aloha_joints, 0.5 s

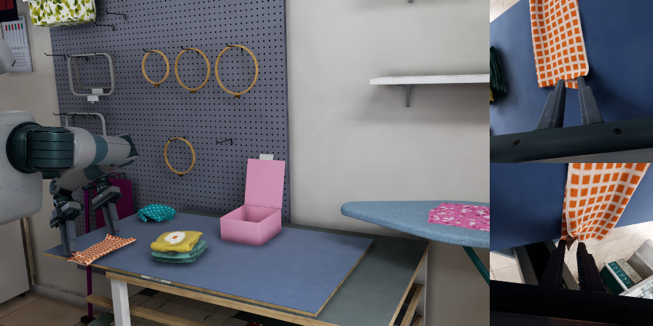R joints 81 -17 -118 80 114 -93 95, 347 79 41, -39 -52 -76, 10 -84 53, 20. L joints 65 34 -82 81 109 -73 -143, 576 91 43, -33 -53 -78, -8 84 -54, 20. Torso joints 655. Base. Camera -739 -1284 657, 85 49 -20, 49 -87 -4
[1.131, 0.586, -1.434, 1.411, 1.905, -1.270, -2.496, 0.16, 1.414, -0.290, -2.061, 1.398, 1.985, -1.631, 1.661, 0.15, 0.655, 0.000, 0.000, 0.000]

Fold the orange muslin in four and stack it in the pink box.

[1.132, 0.624, -1.418, 1.414, 1.916, -1.297, -2.523, 0.16, 1.410, -0.339, -2.043, 1.328, 1.998, -1.662, 1.647, 0.15, 0.655, 0.000, 0.000, 0.000]
